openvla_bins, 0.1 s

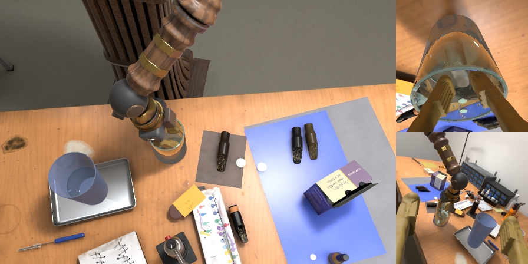R -406 -265 664, 84 54 -10, -54 77 -35, 100. L -61 11 859, 32 35 88, 3 -93 36, 21. Camera 1774, -1 -36 -93

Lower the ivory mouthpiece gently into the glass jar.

128 128 128 128 128 128 255 128 124 118 128 128 128 54
